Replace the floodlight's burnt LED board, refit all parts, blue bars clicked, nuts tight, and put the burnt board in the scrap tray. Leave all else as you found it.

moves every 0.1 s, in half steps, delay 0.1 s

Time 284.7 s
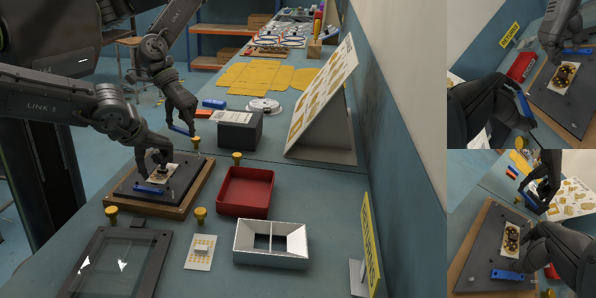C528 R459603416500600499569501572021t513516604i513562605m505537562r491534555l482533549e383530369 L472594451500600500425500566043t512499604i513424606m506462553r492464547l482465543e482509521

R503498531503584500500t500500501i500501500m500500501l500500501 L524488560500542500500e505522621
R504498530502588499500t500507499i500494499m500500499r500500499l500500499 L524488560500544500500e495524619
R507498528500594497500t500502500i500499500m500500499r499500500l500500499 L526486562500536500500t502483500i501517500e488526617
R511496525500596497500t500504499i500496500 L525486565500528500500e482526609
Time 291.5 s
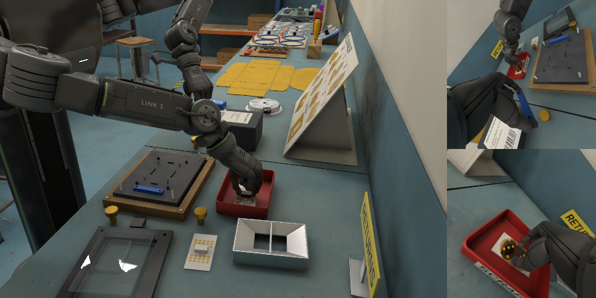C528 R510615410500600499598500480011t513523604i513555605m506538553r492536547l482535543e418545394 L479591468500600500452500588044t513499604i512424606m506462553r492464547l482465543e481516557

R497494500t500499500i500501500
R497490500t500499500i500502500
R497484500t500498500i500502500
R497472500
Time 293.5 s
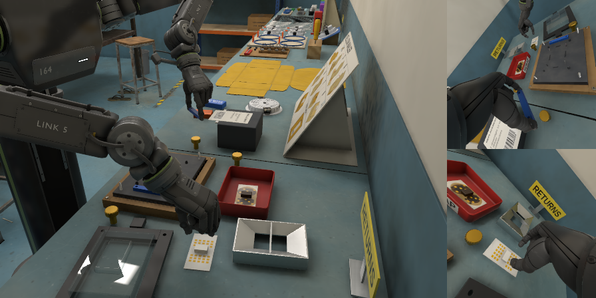C528 R485606368500600500599500483016t513519604i513559606m506537562r492534555l482533550e391539372 L479591468500600500452500588044t512499604i513424606m506462553r492464547l482465543e481516557

hold
hold
hold
R498520504
R499540506500498500500
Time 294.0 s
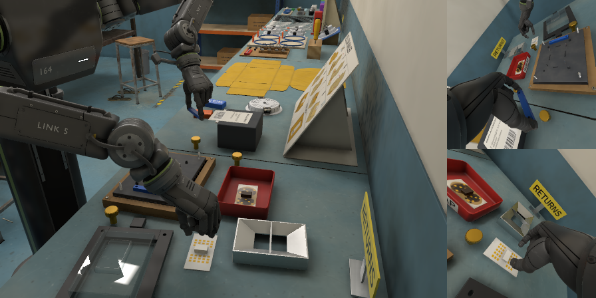C528 R486607368500600500599500483016t513519604i513559606m506537562r492534555l482533550e391539372 L479591468500600500452500588044t512499604i513424606m506462553r492464547l482465543e481516557

R499552506
R500546503
R498530504 Lt502482500i500516499
R497516503
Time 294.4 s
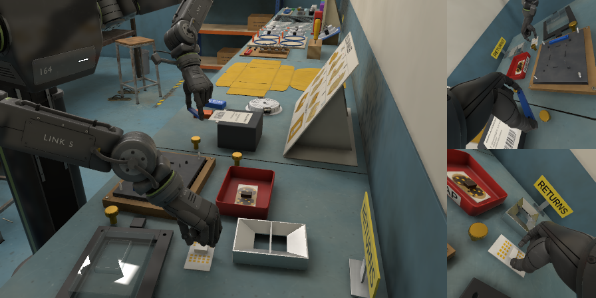C528 R486614369500600500599500484016t513519604i513559606m506537562r492534555l482533550e392543373 L479591468500600500452500588044t512499604i513424606m506462553r492464547l482465543e481516557

R497506503
hold
R498500501
hold
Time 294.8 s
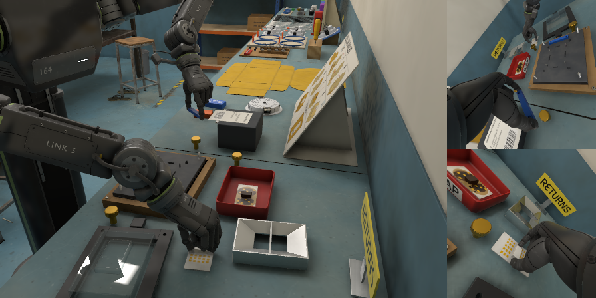C528 R486616369500600500599500484016t513519604i513559605m506537562r492534555l482533550e393545373 L479591468500600500452500588043t514499604i512424605m506462553r492464547l482465543e481516557

hold
R498500501t500505500i500495500
R497502500
Ri500494500
R497502500t500499500i500493500
Rt500501500i500497500 Lt499483500
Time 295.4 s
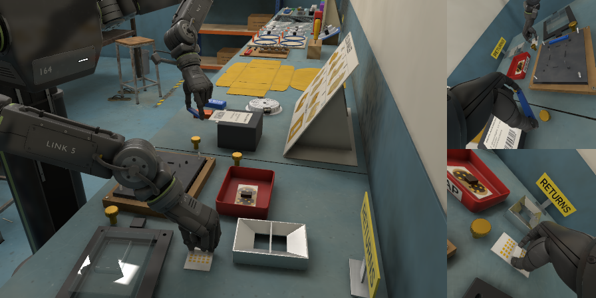C528 R486616369500600500599500484012t513522605i513556606m506537562r492534555l482533550e393545373 L479591468500600500452500588043t514499604i512424605m506462553r492464547l482465543e481516557

Rt501506499i501494498l501500499
Rt501512497i501491496m500500498r500500498l501500498
Rt501515496i502488496m500500497
Rt501514496r500500497l500500498
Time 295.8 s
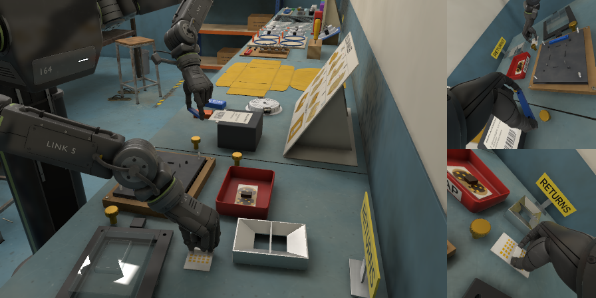C528 R486616369500600500599500484011t513522604i513554605m506537561r492534554l482533549e393545373 L479591468500600500452500588044t512499604i512424605m506462553r492464547l482465543e481516557

R497498500t501512497m500500497l500500498
R498484501t501512497r500500498e500484500
R498462501m500500497r500500498l500500498
R498432501500502500500
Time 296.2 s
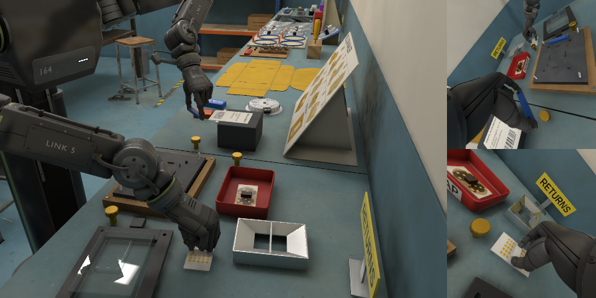C528 R486615369500600500599500484010t513523604i513554605m506537558r492534552l482533547e393544373 L479591468500600500452500588044t512499604i512424605m506462553r492464547l482465543e481516557

R495412507500504500500m500500497r500500498l500500498
R484410531500506500500
R473422559500506500500m500500498r500501498l500501498
R459450589500506500500
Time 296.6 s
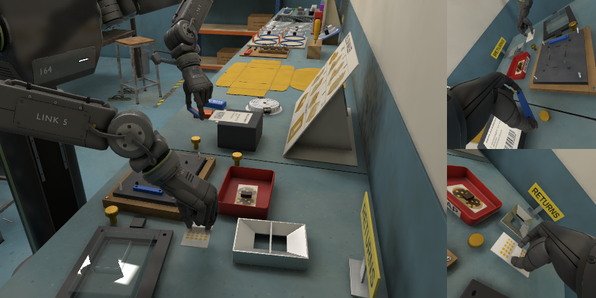C528 R484600373500600500598500482010t513523604i513554605m506537554r492534549l482534544e389536371 L479591468500600500452500588044t512499604i512424605m506462553r492464547l482465543e481516557

R452474608500506500500m500501498e480478491
R445492619500506500500e485486494
R446498623501506502500r499501499l500501499e496492498
R445500624501506502500e504500502
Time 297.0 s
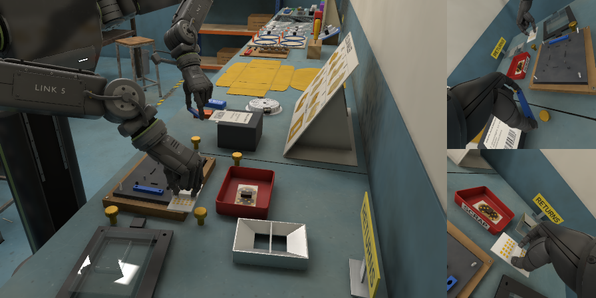C528 R476597391500600499598500478011t513523604i513554605m506538552r492535548l482535543e385532369 L479591468500600500452500588044t512499604i512424605m506462553r492464547l482465543e481516557

R446498623501506502500e515502506
R445500624501508502500e523506509
R445500621e533510514
R449506613501506502500e540514516
